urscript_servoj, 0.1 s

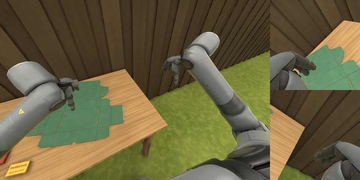R joints 11 54 8 132 50 -97 31, 507 -333 309, 0 0 -100, 100 0 0, 96, tips 17 -13 122, 29 106 123, 6 107 125, -18 107 121. L joints 34 50 -30 134 37 -100 59, 520 149 283, 0 0 -100, -100 0 0, 96, tips 17 13 122, 29 -106 123, 6 -107 125, -18 -107 121. Torso joints 678. Base. Head -17 45. Camera 129 -24 655, 67 -21 -71, -30 -96 0
servoj([0.1993, 0.9348, 0.1421, 2.3043, 0.8715, -1.6973, 0.5462]) # right
rq_move(0) # right
set_thumb([0.017, -0.013, 0.122]) # right
set_index([0.029, 0.106, 0.123]) # right
set_middle([0.006, 0.107, 0.125]) # right
set_ring([-0.018, 0.107, 0.121]) # right
servoj([0.5961, 0.8731, -0.5172, 2.3417, 0.6501, -1.7492, 1.0338]) # left
rq_move(0) # left
set_thumb([0.017, 0.013, 0.122]) # left
set_index([0.029, -0.106, 0.123]) # left
set_middle([0.006, -0.107, 0.125]) # left
set_ring([-0.018, -0.107, 0.121]) # left
set_torso([0.678])
set_base([0.000, 0.000, 0.0000])
set_head([-0.3004, 0.7859])

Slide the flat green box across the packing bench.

servoj([0.1942, 0.9337, 0.1467, 2.3073, 0.8716, -1.6964, 0.5446]) # right
servoj([0.5969, 0.8730, -0.5183, 2.3423, 0.6493, -1.7503, 1.0345]) # left
set_base([0.011, 0.000, 0.0750])
